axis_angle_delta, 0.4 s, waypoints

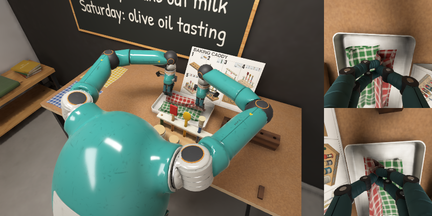R 562 -92 92, 14 1 -99, -99 -5 -14, 0, tips 0 -9 143, 12 4 141, -12 0 146. L 560 106 87, 0 0 -100, 100 4 0, 0, tips 0 4 142, 12 -4 144, -12 0 146. Base. Camera -197 -290 828, 60 36 -71, 51 -86 0

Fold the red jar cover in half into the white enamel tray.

right position: 1.9 0.0 3.7; rotation: -0.20 0.98 0.02 1.3; thumb: 0.0 2.1 -1.2; index: 0.0 -0.6 -0.2; middle: 0.0 -2.2 -1.3
left position: 1.8 -0.1 4.1; rotation: 0.00 -1.00 0.00 3.5; gripper: 0.0; thumb: 0.0 -2.0 -1.2; index: 0.0 1.4 -0.7; middle: 0.0 2.2 -1.3
